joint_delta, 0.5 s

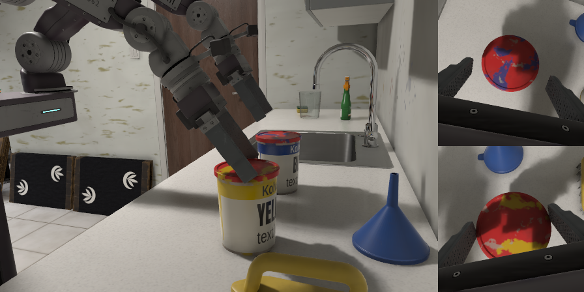R joints -13 62 59 0 24 1, 698 -39 145, 56 13 -82, 22 -97 0, 107. L joints 5 47 77 -1 25 1, 658 237 192, 52 5 -85, 8 -100 0, 110. Torso joints 800. Camera 849 -575 301, -34 91 -22, 94 34 -4

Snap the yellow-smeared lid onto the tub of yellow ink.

R501530479501495499490 L500443549500514501500
